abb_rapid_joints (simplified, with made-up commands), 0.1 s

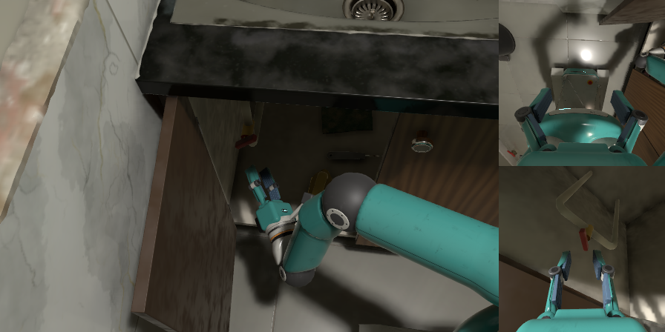R joints 29 88 80 30 -97 34, 546 -500 418, 47 -88 1, -56 -30 -77, 38. L joints -33 34 99 -19 60 45, 437 -5 699, 0 0 -100, 0 -100 0, 96. Torso joints 247. Camera 403 -50 1401, 15 -42 -89, -98 -15 -10
T_ROB_R: MoveAbsJ [29.3,87.9,79.8,29.8,-97.4,34.5], v10, fine, tool0;
T_ROB_R: g_MoveTo 38.2;
T_ROB_L: MoveAbsJ [-33.3,34.4,98.8,-19.3,59.7,45.0], v10, fine, tool0;
T_ROB_L: g_MoveTo 96.0;
Set_torso [247.1];

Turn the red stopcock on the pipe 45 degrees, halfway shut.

T_ROB_R: MoveAbsJ [27.0,87.5,85.2,32.6,-102.1,36.8], v300, fine, tool0;
